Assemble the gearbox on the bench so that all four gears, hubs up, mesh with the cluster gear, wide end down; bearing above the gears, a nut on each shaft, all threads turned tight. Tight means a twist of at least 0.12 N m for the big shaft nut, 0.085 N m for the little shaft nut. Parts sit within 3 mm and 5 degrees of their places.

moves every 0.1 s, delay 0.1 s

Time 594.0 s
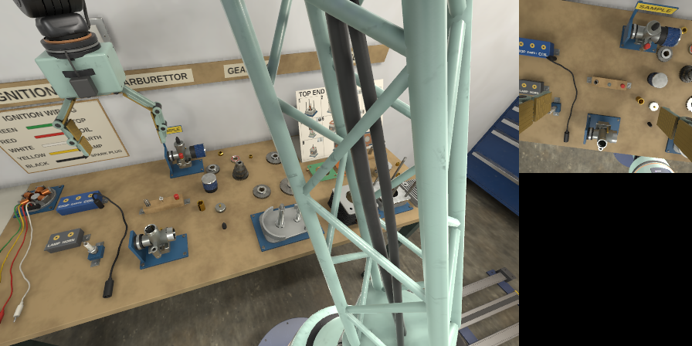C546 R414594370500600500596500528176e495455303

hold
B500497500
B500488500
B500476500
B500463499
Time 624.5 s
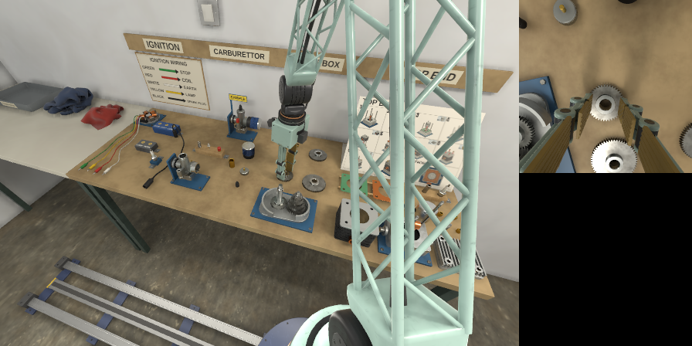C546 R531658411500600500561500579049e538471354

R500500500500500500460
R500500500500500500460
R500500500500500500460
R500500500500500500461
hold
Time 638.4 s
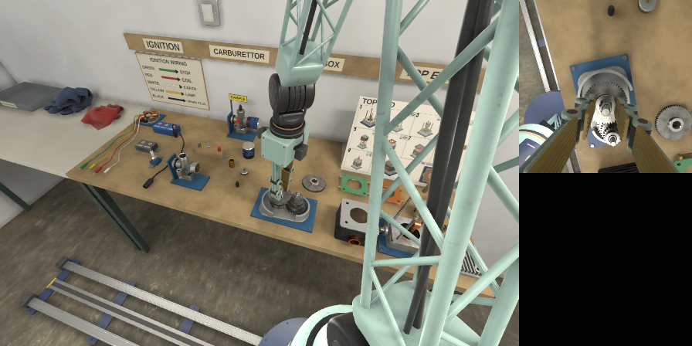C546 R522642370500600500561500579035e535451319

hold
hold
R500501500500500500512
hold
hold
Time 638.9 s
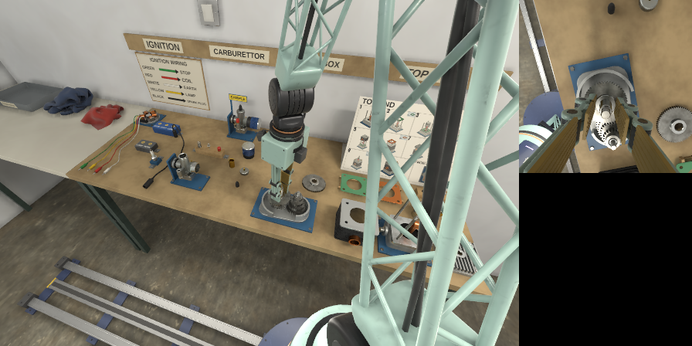C546 R522643371500600500561500579035e534452321

hold
hold
R500500500
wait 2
R500493500
R500484500
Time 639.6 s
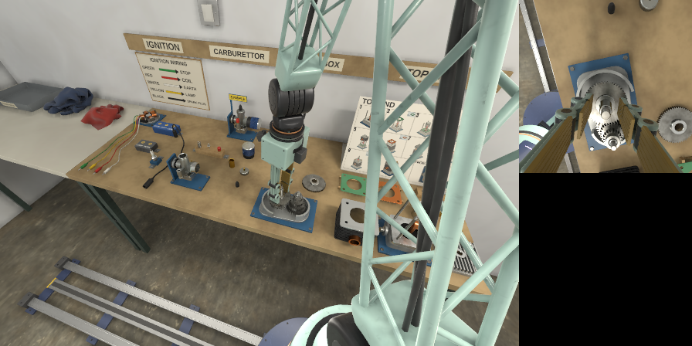C546 R522644371500600500561500579047e534452321

R500470500
R502461502
R509462507
R519471514
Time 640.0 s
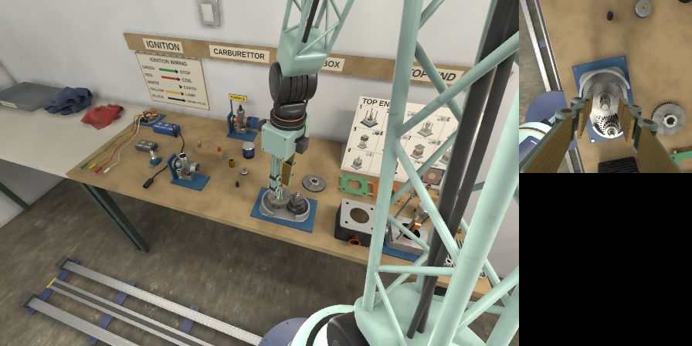C546 R522633371500600501561500579047e537448310

R531487524
R540499531
R544513534
R543520534
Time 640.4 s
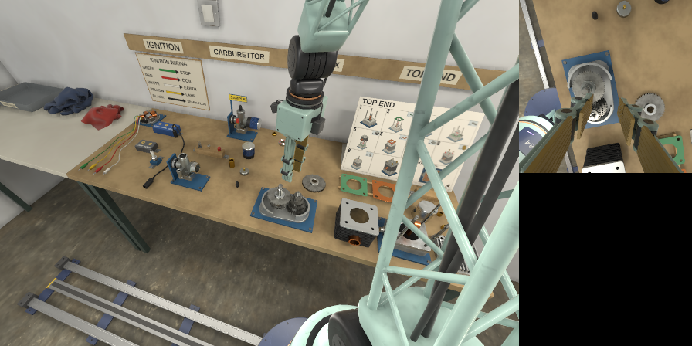C546 R533625379499600500561501579047e543447308

R542526533
R540530531
R536535526
R530538521
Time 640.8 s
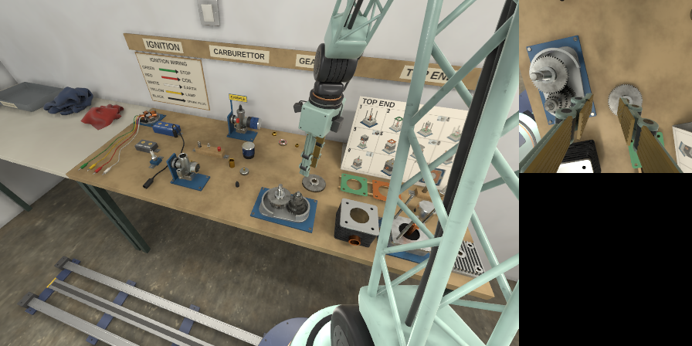C546 R550635393498600499561502579047e551453326

R520536515
R511532508
R504524503
R502515501
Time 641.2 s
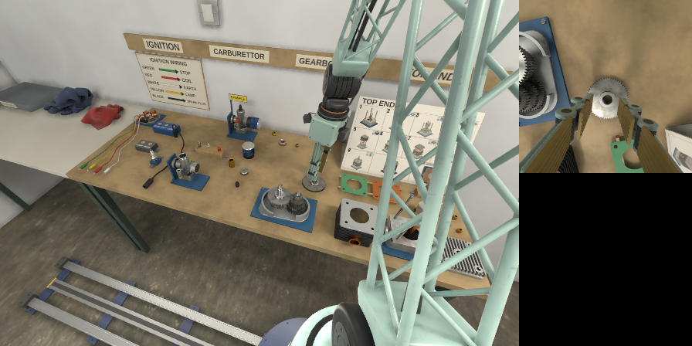C546 R559649399498600499561502579047e556462341

R501506500
hold
hold
hold
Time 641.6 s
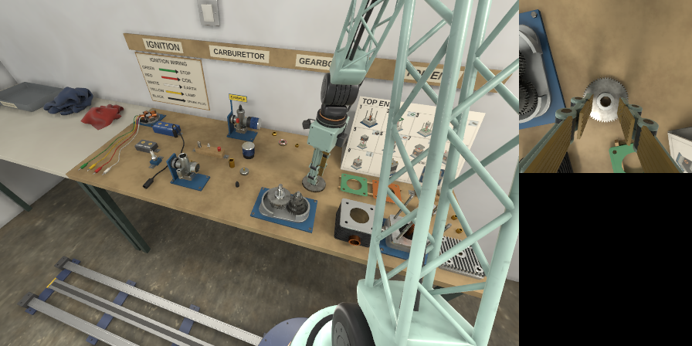C546 R559653399500600500561500579047e556464344

R500507500
R500513500
R500515500
R500511499
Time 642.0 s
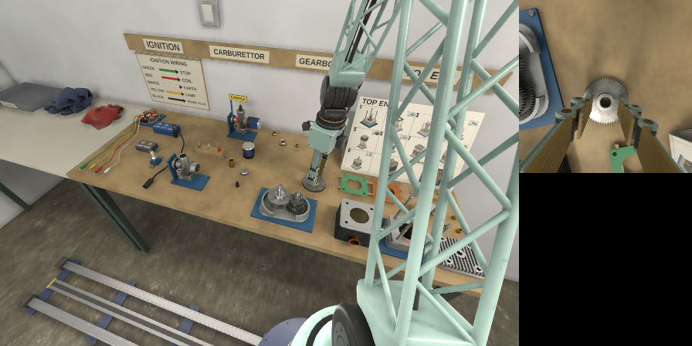C546 R559655399500600500561500579047e556465346

R500506500
hold
hold
R500500500500500500460
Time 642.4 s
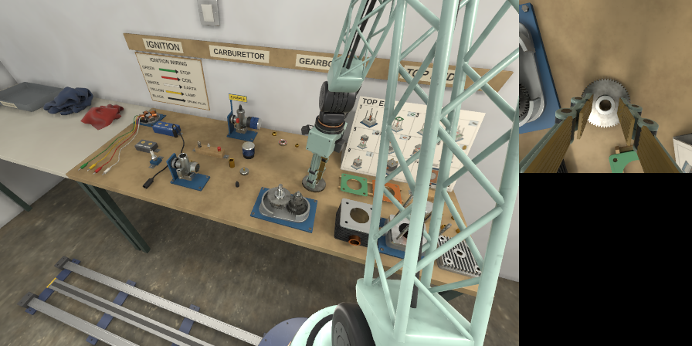C546 R559658399500600500561500579047e556467349

R500500500500500500460
R500500500500500500460
R500500500500500500464
hold
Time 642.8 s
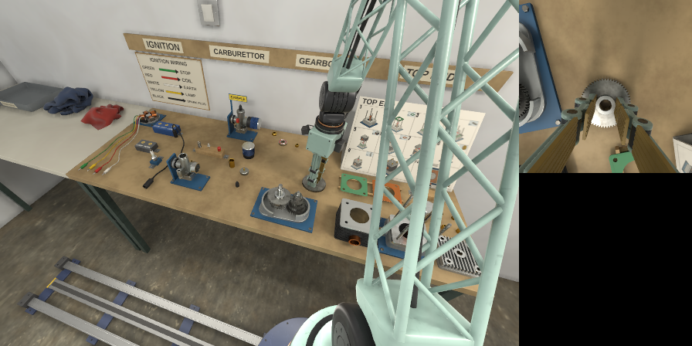C546 R559658399500600500561500579035e556467349

hold
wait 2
R500493500
R500484499
R498468497
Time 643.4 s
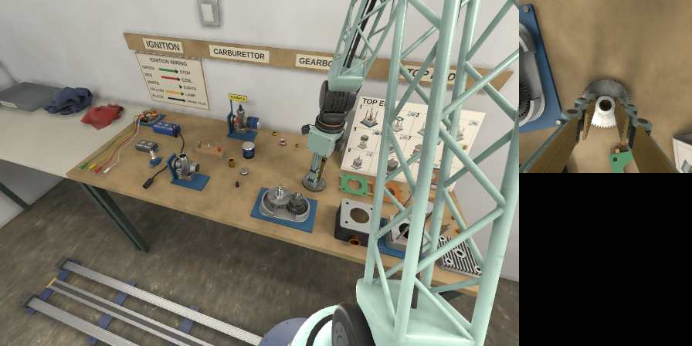C546 R559657399500600500561500579035e556467348

R493455495
R484450488
R475454482
R468460476
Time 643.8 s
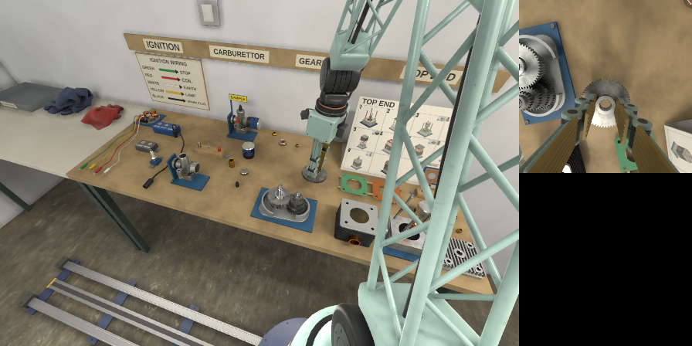C546 R555640396500600501561499579035e554457334

R464463473499500500500
R461468470
R458475469
R458484468
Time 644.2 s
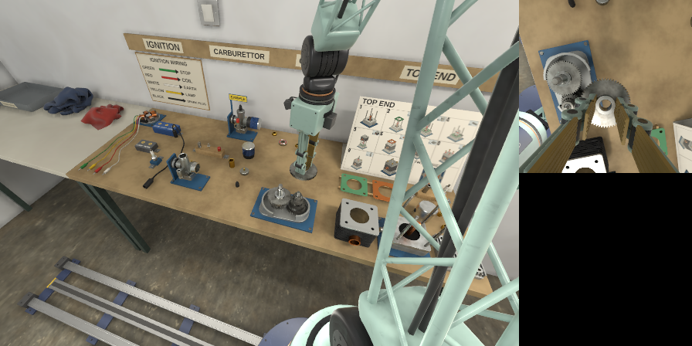C546 R540626385502600501562498579035e546448314

R459492469
R466499474
R473503479
R485506488
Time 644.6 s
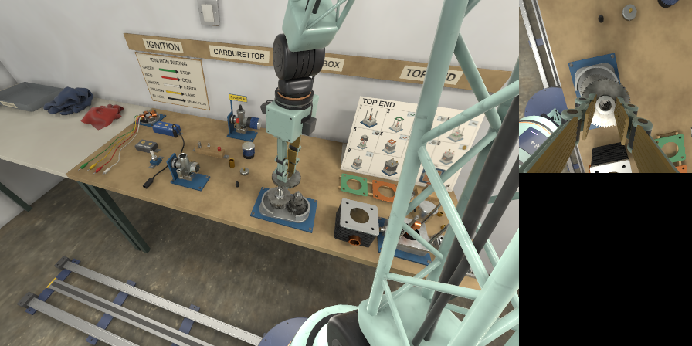C546 R524623373502600501561498579035e540445302

R493508495
hold
hold
R500499500
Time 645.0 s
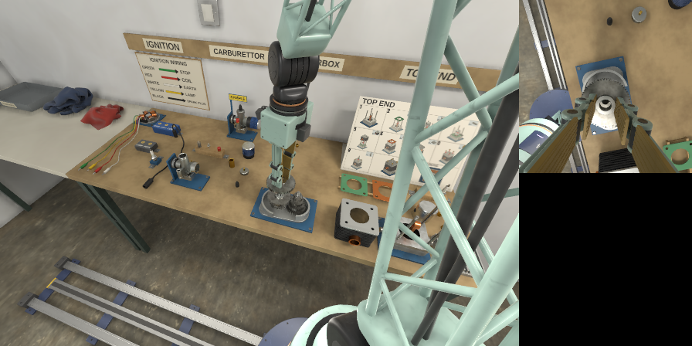C546 R522626371500600500561500579035e538445304

hold
hold
hold
R500502499
R500507499
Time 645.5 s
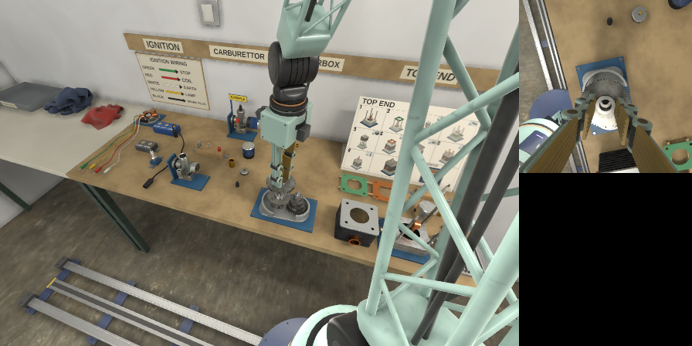C546 R521626371500600500561500579035e538445304

R500511500
R500513500
R500514500
R500515500
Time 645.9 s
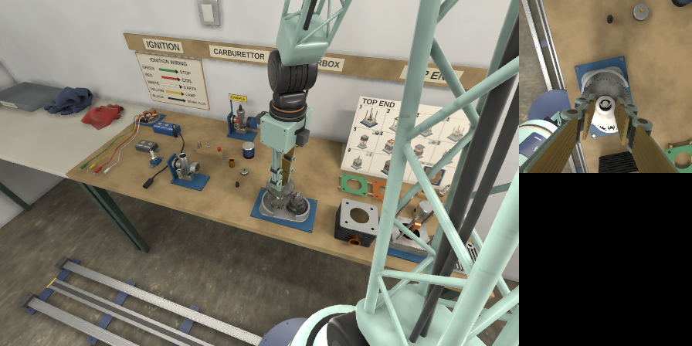C546 R521630371500600500561500579035e537447308

R500515500
R500514500
R500511499
R500506499
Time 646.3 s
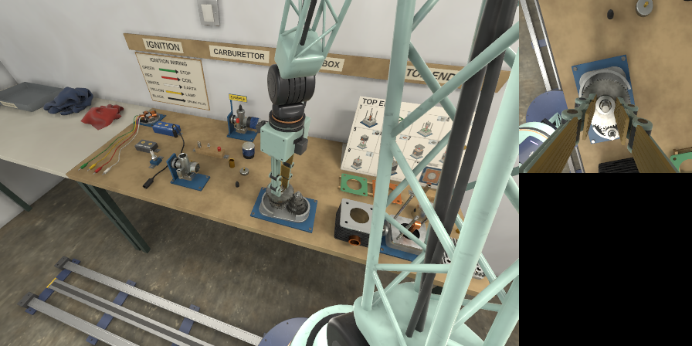C546 R521637371500600500561500579035e535450315

R500502499
R500500500
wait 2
R500502500500500500512
hold
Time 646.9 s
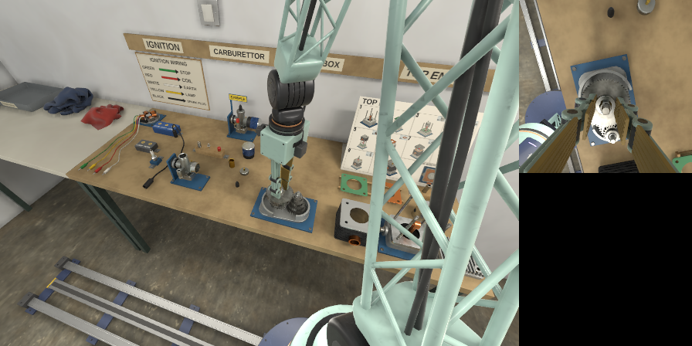C546 R521639371500600500561500579035e535450317

hold
R500501500
hold
hold
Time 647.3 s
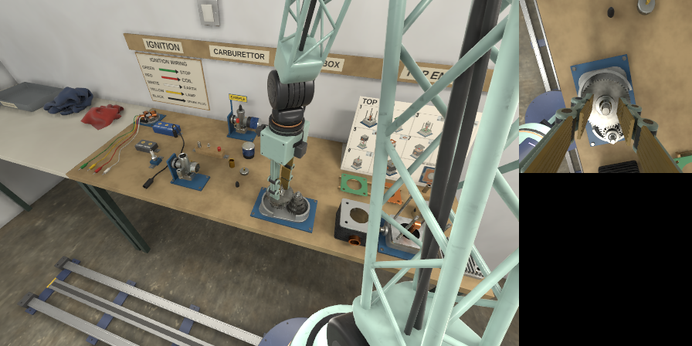C546 R521639371500600500561500579047e535450317

hold
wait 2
R500494500
R500486500
R500474501
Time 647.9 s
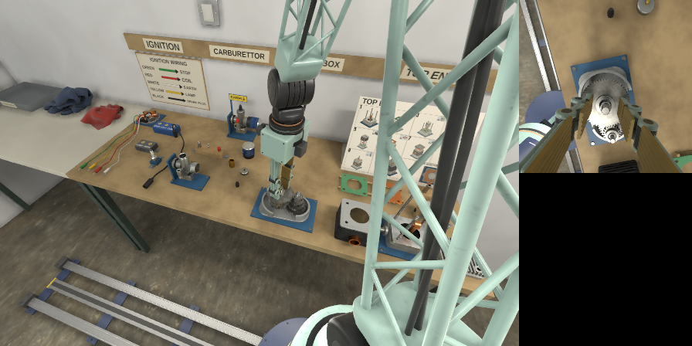C546 R521638371500600500561500579047e535450316

R501467506500500500508
R502470517
R504480531
R505493545
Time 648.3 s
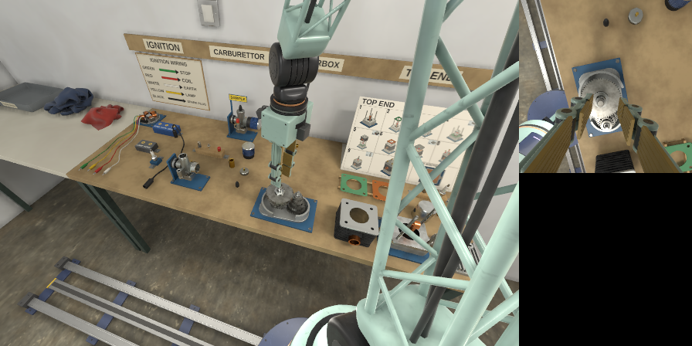C546 R522626375500600501561500579050e538446307

R506501552
R506508555
R507510554
R507512554
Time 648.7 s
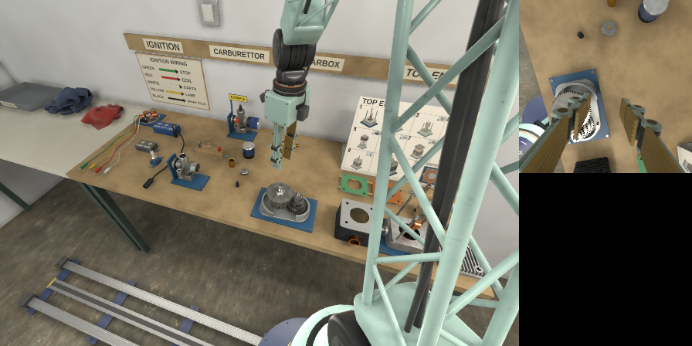C546 R524626396500600498561501579055e538451319

R506513554
R506514555
R506514555
R507514554
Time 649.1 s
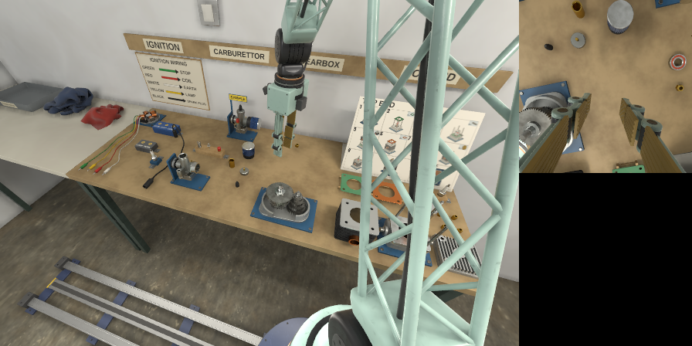C546 R527631418500600498561502579055e538460337

R507514554
R507514554
R506515554
R506515554
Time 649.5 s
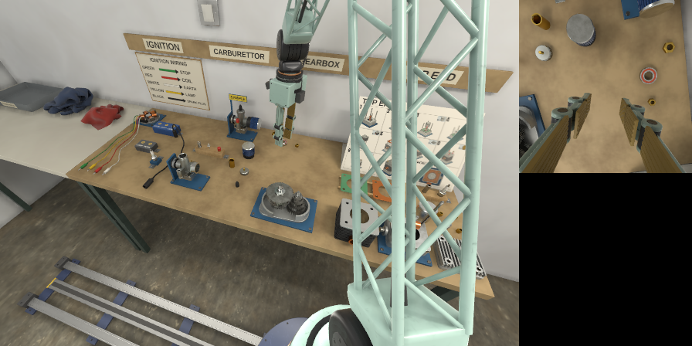C546 R530637440500600498561502579055e539470354

R506515553
R506520547
R505526539
R503529526
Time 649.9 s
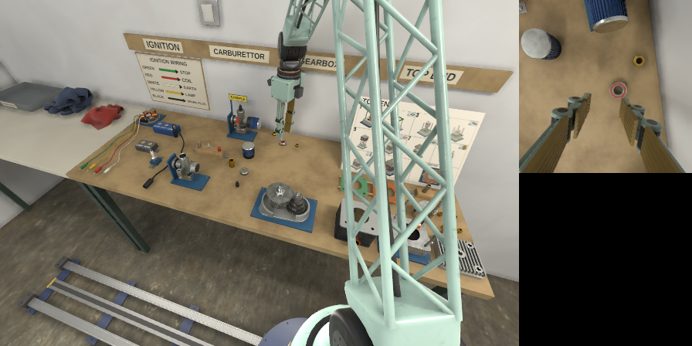C546 R532644460500600498561502579055e540483369

R502528514
R501521505
R500514502
hold
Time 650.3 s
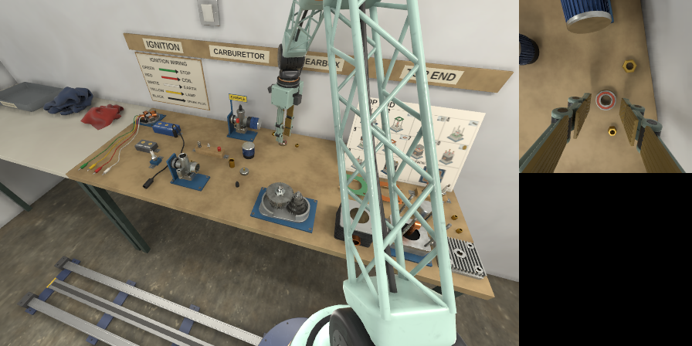C546 R533654465500600499561501579055e540492377

hold
R500500500
hold
R500501500
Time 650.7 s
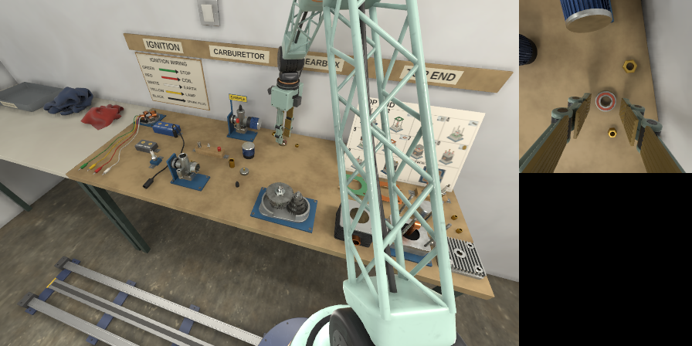C546 R533654465500600500561500579055e540492377

R500503500
R500507500
R500512500
R500513500
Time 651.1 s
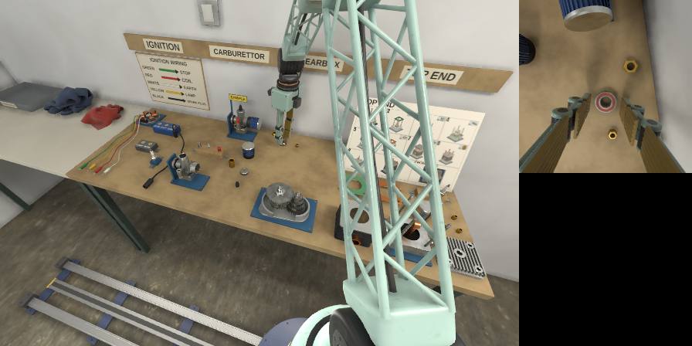C546 R533656465500600500561500579055e540492378

R500511501
R500507501
hold
hold
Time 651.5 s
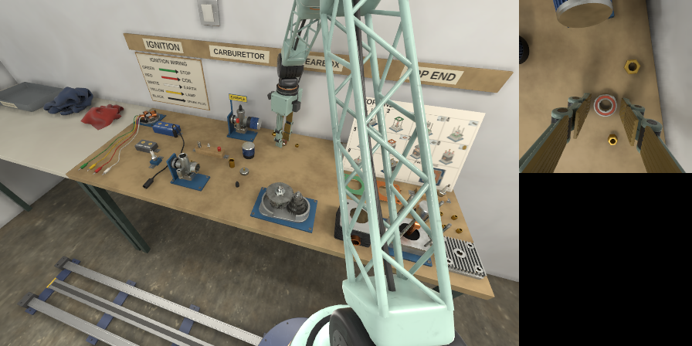C546 R533660466500600500561500579055e540495380

R500499499500500500460
R500500499500500500460
R500500500500500500460
R500500500500500500460
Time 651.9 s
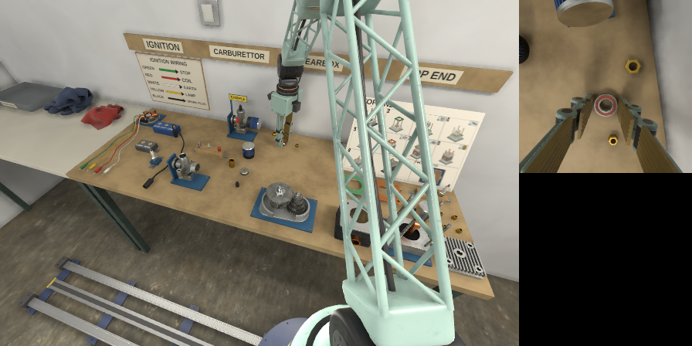C546 R533660465500600500561500579041e540495380

R500500500500500500490
R500500500500500500490
R500500500500500500490
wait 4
R500494500
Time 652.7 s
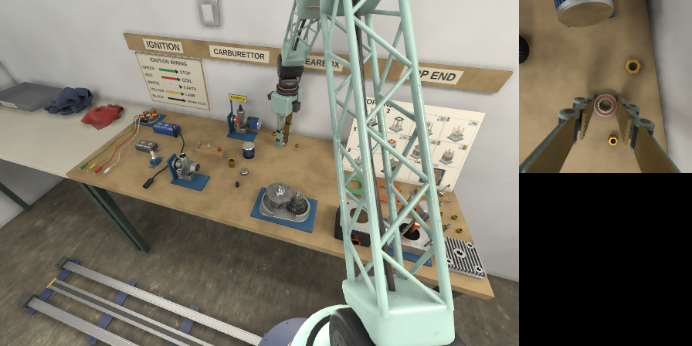C546 R533660465500600500561500579040e540495380

R500485500
R500471496
R499462491
R497463476
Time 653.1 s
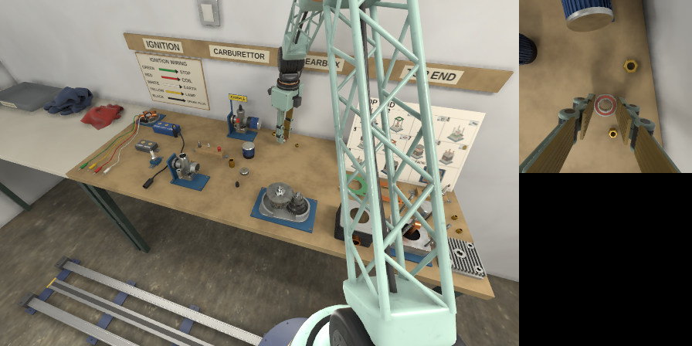C546 R533653464500600500561500579040e540491377

R495470462
R494479452
R494483447
R494486446
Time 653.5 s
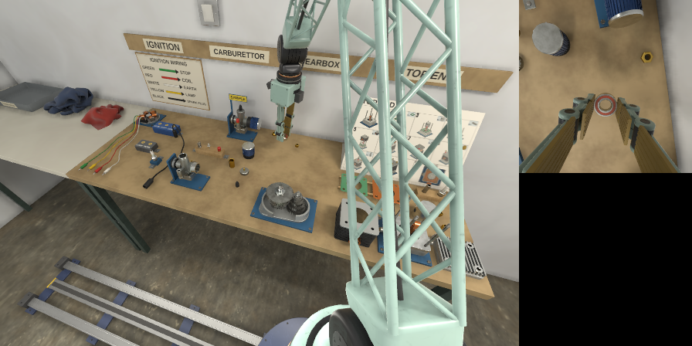C546 R531641449500600502562498579040e540478363

R494486445
R494486445
R494486445
R494486446
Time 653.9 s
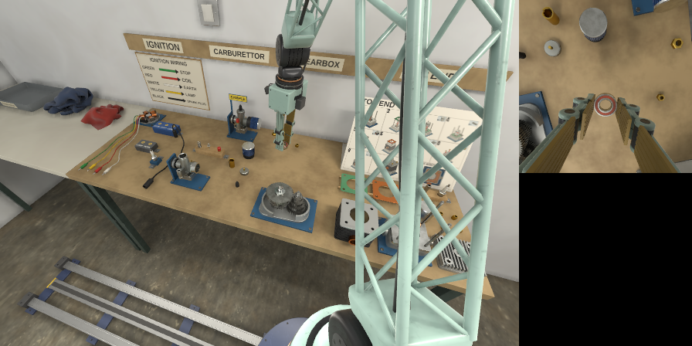C546 R528635426500600502562498579040e539466347

R494486446
R494486446
R493486445
R493487445
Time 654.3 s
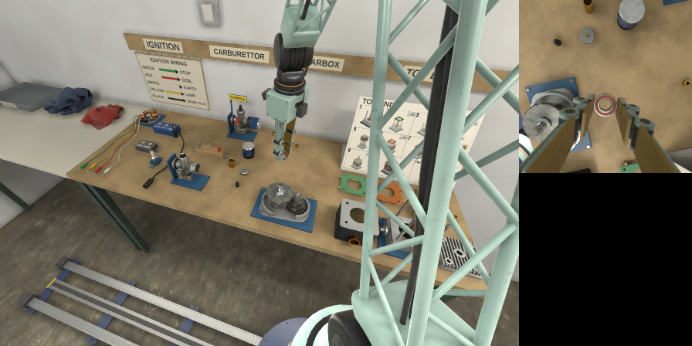C546 R526629404500600502562498579040e538456329

R494488446
R494491447
R495495451
R495500459
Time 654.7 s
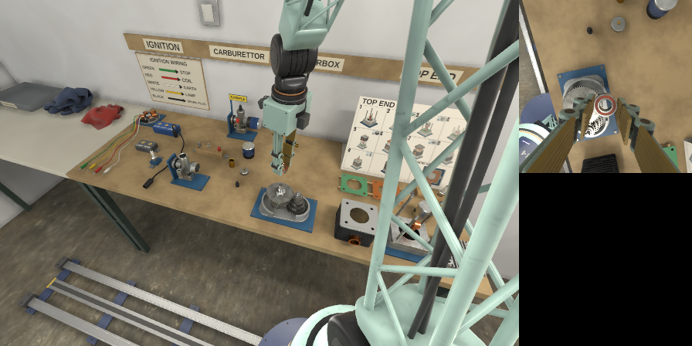C546 R523625382501600502562498579040e538448311

R496504469
R498507482
R499508492
R500506499
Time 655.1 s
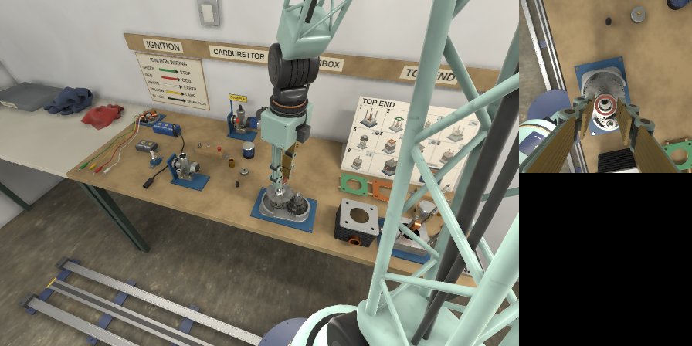C546 R522627371500600501561499579040e538445304

hold
R500500500
hold
hold
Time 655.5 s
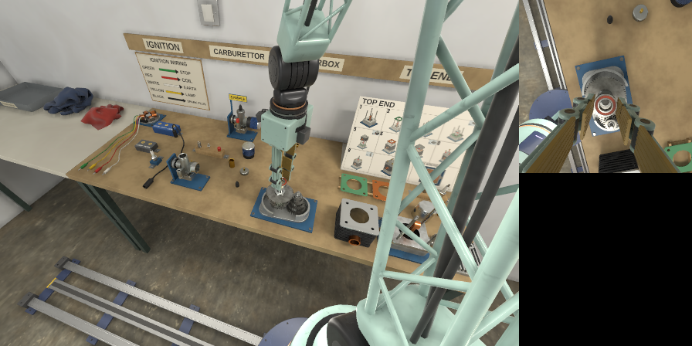C546 R522628371500600500561500579040e538446306

R500504500
R500509500
R500512500
R500512500
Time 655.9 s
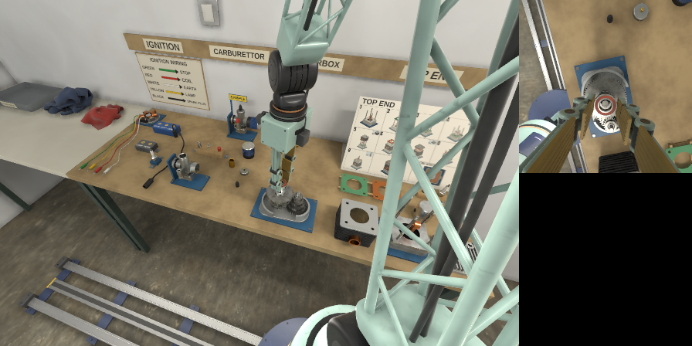C546 R522630371500600500561500579040e537447307

R500511500
R500510500
R500509500
R500510500
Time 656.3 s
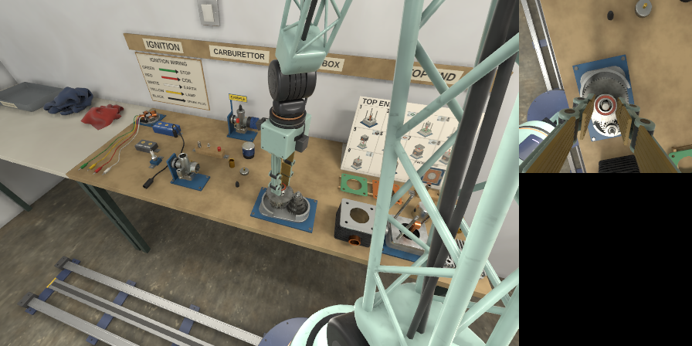C546 R522634371500600500561500579040e536448312

R500511500
R500511500
hold
hold
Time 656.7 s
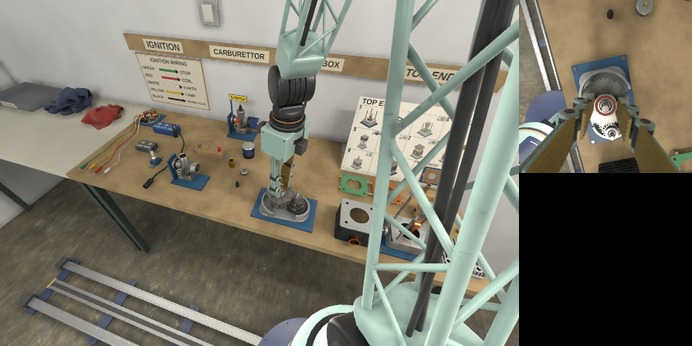C546 R522637371500600500562500579040e536449315

R500506500
hold
hold
R500504500
R500502500
R500501500
R500499500
hold
hold
R500499500500500500512
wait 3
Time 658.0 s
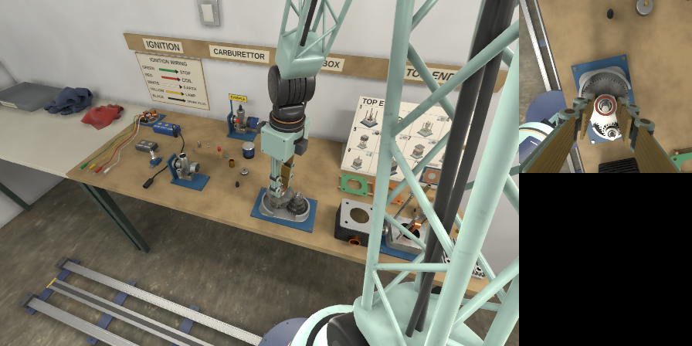C546 R522637371500600500562500579041e536449315

hold
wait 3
R500494500500502500500
R500486500500504501500
R500476504501508501500
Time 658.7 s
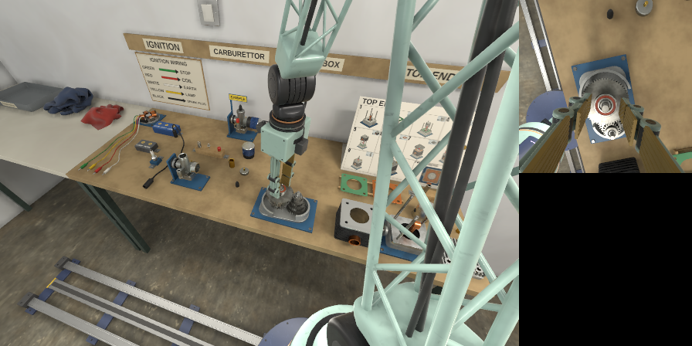C546 R522636371500600500562500578052e536449313

R500471512501511501485
R500477526501513501500
R501488540502515502500
R501499551502516502500
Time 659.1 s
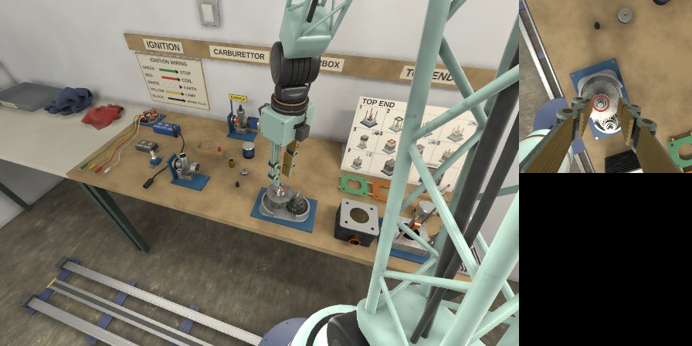C545 R521625376499600502573500569038e539446306

R501503554502516501500
R501509556503515501500
R501511556503515501500
R501511555504516501500
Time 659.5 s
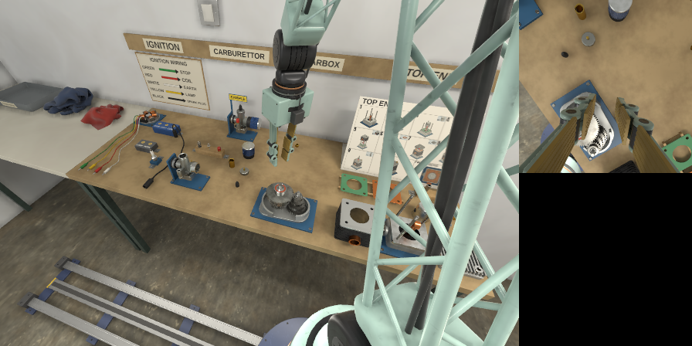C546 R522626397497600504586501551037e539451319

R500511556504516501500
R501511555505516500500
R501512556505515500500
R500512555505515500500
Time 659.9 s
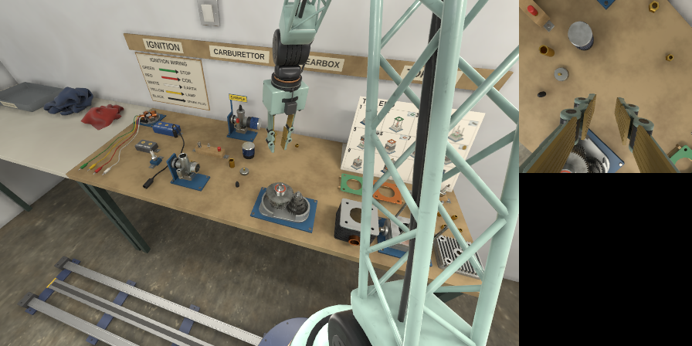C546 R522630420497600507595501530037e537459335

R501512555505516500500
R501512555505516500500
R501511555505516500500
R501511556506515500500
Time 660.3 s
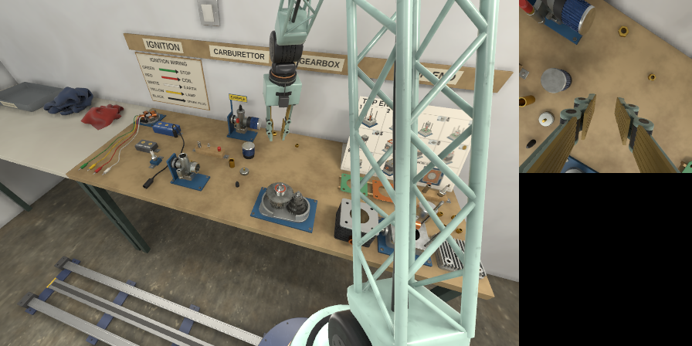C546 R523635442499599510600500508037e536468350

R501512555506515499500
R501512555505515499500
R500513554505516499500
R501518549505516499500
